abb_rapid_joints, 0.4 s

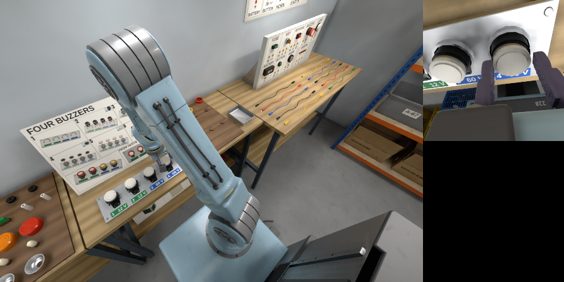R joints -18 29 -13 130 12 27 -18, 435 52 854, -1 1 -100, 1 -100 -1, 44. Torso joints 483. Base. Camera -2 135 1466, 49 -41 -77, -65 -76 0
MoveAbsJ [-18.3,28.9,-13.3,130.3,12.2,26.5,-18.2], vmax, fine, tool0;
g_MoveTo 44.4;
Set_torso [483.3];
Set_base [0.0,0.0,0.0];

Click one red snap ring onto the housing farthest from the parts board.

MoveAbsJ [-18.7,28.5,-13.6,130.3,11.9,27.1,-17.9], vmax, fine, tool0;
g_MoveTo 55.8;
